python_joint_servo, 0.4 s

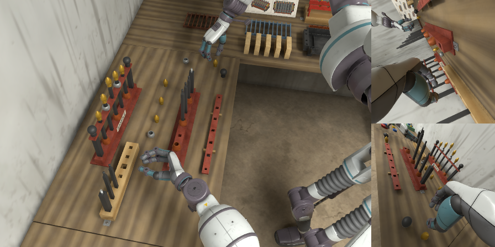R joints 34 119 -62 105 13 24 72, 409 -702 115, 0 0 -100, 93 38 0, 34, tips 21 31 153, 33 85 155, 9 85 155. L joints 83 33 -84 101 -17 -11 -5, 773 -135 118, 92 -34 -19, 34 94 0, 19, tips 21 -38 153, 34 -78 155, 9 -78 154. Torso joints 452. Camera 724 554 1172, -9 -63 -77, -99 15 0
right.servo_j([0.597, 2.079, -1.091, 1.829, 0.219, 0.423, 1.265])
right.gripper.move(0.034)
right.move_thumb(0.021, 0.031, 0.153)
right.move_index(0.033, 0.085, 0.155)
right.move_middle(0.009, 0.085, 0.155)
left.servo_j([1.452, 0.576, -1.468, 1.770, -0.289, -0.198, -0.080])
left.gripper.move(0.019)
left.move_thumb(0.021, -0.038, 0.153)
left.move_index(0.034, -0.078, 0.155)
left.move_middle(0.009, -0.078, 0.154)
torso.move(0.452)

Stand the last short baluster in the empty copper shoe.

right.servo_j([0.597, 2.079, -1.090, 1.828, 0.219, 0.425, 1.265])
right.move_middle(0.009, 0.086, 0.155)
left.servo_j([1.469, 0.577, -1.424, 1.599, -0.267, -0.028, -0.082])
